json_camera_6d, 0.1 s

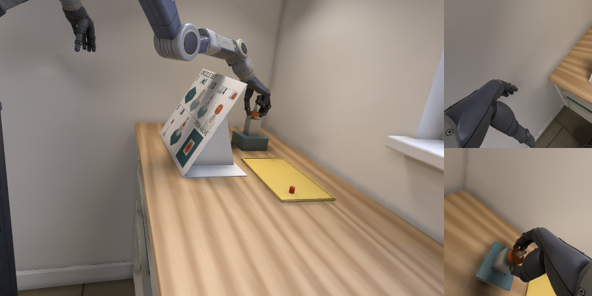R 121 -130 1159, -13 94 31, 94 2 33, 29, tips 14 25 124, 24 69 125, 6 69 125, -10 43 56, -22 42 51. L -467 -341 1062, -11 95 30, -1 30 -95, 96, tips 15 12 123, 21 -106 124, 4 -106 125, -13 -107 122, -28 -104 102. Base. Camera 1184, 12 -95 -30
{"right": {"position": [0.121, -0.130, 1.159], "rotation": [-0.310, -0.333, 0.891, 0.942, 0.016, 0.334], "gripper": 0.029, "thumb": [0.014, 0.025, 0.124], "index": [0.024, 0.069, 0.125], "middle": [0.006, 0.069, 0.125], "ring": [-0.010, 0.043, 0.056], "little": [-0.022, 0.042, 0.051]}, "left": {"position": [-0.467, -0.341, 1.062], "rotation": [0.993, 0.112, 0.024, -0.011, 0.299, -0.954], "gripper": 0.096, "thumb": [0.015, 0.012, 0.123], "index": [0.021, -0.106, 0.124], "middle": [0.004, -0.106, 0.125], "ring": [-0.013, -0.107, 0.122], "little": [-0.028, -0.104, 0.102]}, "base": [0.000, 0.000, 0.000]}

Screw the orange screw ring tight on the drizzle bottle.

{"right": {"position": [0.121, -0.131, 1.159], "rotation": [0.013, -0.302, 0.953, 0.992, 0.120, 0.025], "gripper": 0.014, "thumb": [0.015, 0.031, 0.123], "index": [0.024, 0.066, 0.124], "middle": [0.006, 0.066, 0.124], "ring": [-0.010, 0.043, 0.056], "little": [-0.021, 0.041, 0.052]}, "left": {"position": [-0.467, -0.340, 1.062], "rotation": [0.993, 0.112, 0.024, -0.011, 0.299, -0.954], "gripper": 0.096, "thumb": [0.015, 0.012, 0.123], "index": [0.021, -0.106, 0.124], "middle": [0.004, -0.106, 0.125], "ring": [-0.013, -0.107, 0.122], "little": [-0.028, -0.104, 0.102]}, "base": [0.000, 0.000, 0.000]}
